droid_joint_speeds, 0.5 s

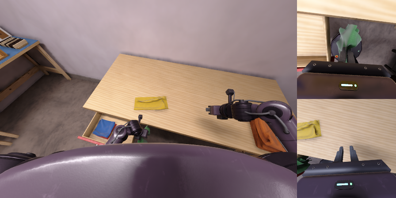R joints -36 53 33 130 -71 -35 95, 381 -373 1034, 46 0 -89, 0 -100 0, 20. L joints -19 11 -25 105 -36 -75 48, 278 43 827, 2 -16 -99, -27 -95 15, 4. Torso joints 879. Base. Head 0 58. Camera 121 -2 1576, 53 0 -85, 0 -100 0

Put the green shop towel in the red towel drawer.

[0.00, 0.00, 0.00, 0.00, 0.00, 0.00, 0.00, 0.82, -0.05, -0.33, 0.72, -0.21, -0.58, 0.14, -0.24, 1.00, 0.000, 0.000, 0.000, 0.000, 0.00, 0.00]
